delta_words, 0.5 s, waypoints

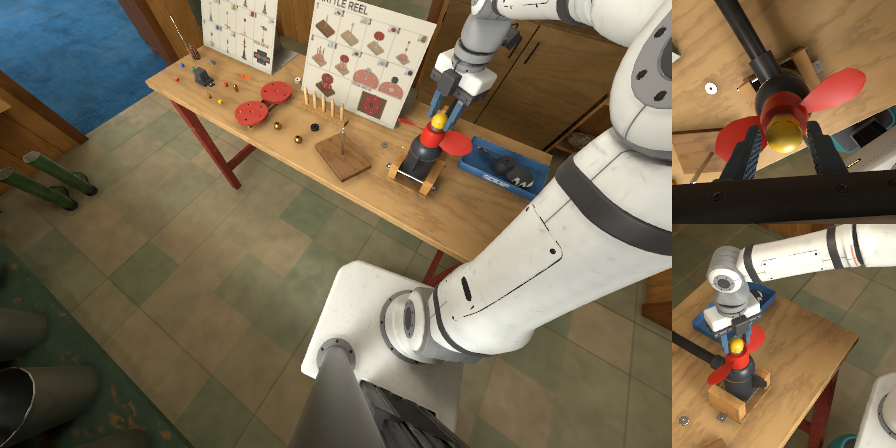R 250 373 455, 0 100 0, 53 0 -85, 44. Camera 602, 0 90 43, 100 0 0

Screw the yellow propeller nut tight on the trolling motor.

R right 0 ccw 69
